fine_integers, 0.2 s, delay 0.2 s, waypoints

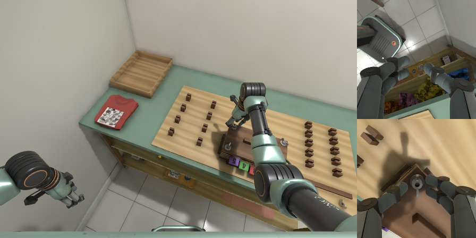R 591 -267 950, 8 -1 -100, 46 -88 5, 29, tips 0 -23 145, 12 23 147, -12 23 146. L 273 363 988, 0 0 -100, 79 61 0, 23, tips 0 21 146, 12 -19 147, -12 -20 147. Base. Head 0 54. Camera 126 1 1641, 58 0 -81, 0 -100 0
59112,-26702,94971,30147,7467,1211,2871,0,-2304,14500,1152,2268,14652,-1151,2286,14638,27279,36291,98823,-13840,-28198,68,2306,0,2079,14574,1152,-1901,14691,-1151,-1973,14689,0,0,0,0,9490

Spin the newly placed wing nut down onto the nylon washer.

60178,-26727,94989,30155,7469,1121,2874,0,-2316,14497,1152,2292,14658,-1152,2325,14645,27276,36306,98820,-13838,-28197,61,2320,0,2093,14506,1151,-1913,14686,-1151,-1895,14599,-6,13,13,168,9514
